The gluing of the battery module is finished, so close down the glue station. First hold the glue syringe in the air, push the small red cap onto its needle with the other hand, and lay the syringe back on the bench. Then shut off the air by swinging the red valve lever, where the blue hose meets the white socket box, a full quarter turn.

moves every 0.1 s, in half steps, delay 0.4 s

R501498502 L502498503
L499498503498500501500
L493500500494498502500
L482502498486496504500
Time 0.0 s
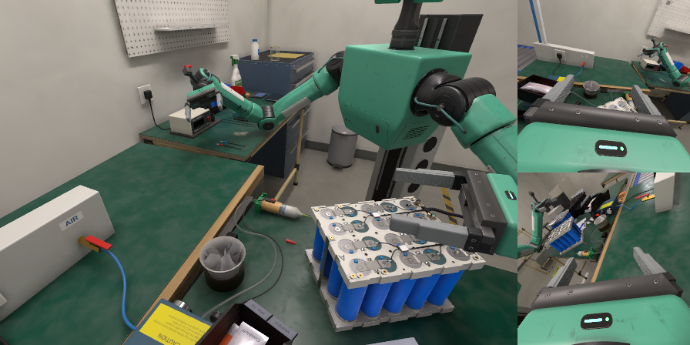C532 R453575467518532407406533493110e511611554 L550557323411512544544498590110e666600337

L469504494478492507500
L457508490468490509500
L449510488457488512500
L440510485446486517500
L434506484436484519500
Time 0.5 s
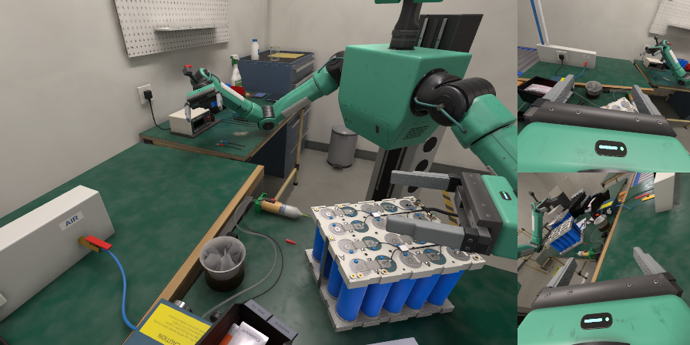C532 R453575467518532407406533493110e511611554 L547557322410513542543504590110e665600337

L430502484427484520500e473482482
L429496487416486522500e472478480
R502498503 L430488492403486524500e470478479
L431478501392486526500e468476481
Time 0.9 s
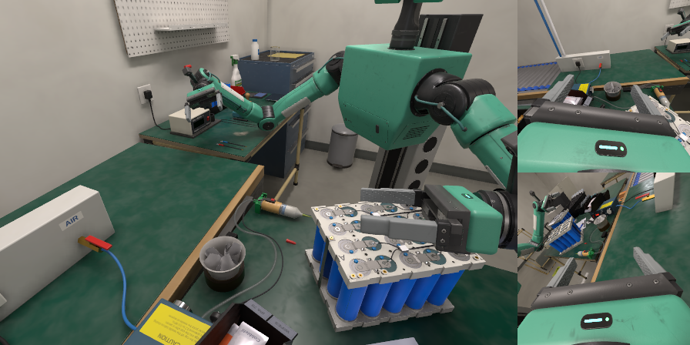C532 R453575466518532407406533493110e510611554 L536560319406515530533535587110e661599334

L436466509383486527500e468472481
L443452519376488530500e467468479
L452438529368488533500e468464478
L466430539368488533500e472462480
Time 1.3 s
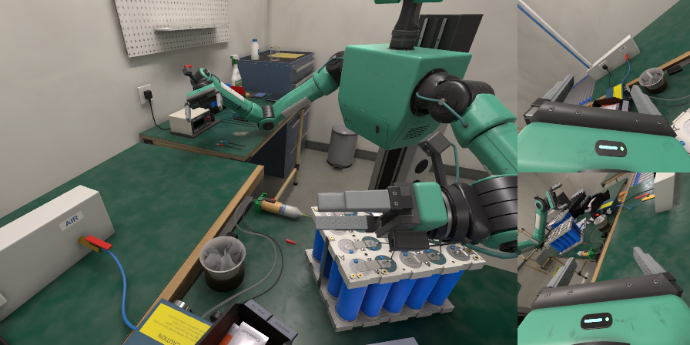C532 R453575467518532407406533493110e511611554 L520560316401512510516585551110e655595330

L478424550366488534500e477454479
L488426558370490536500
L498436566370492536500
L509450571373492537500
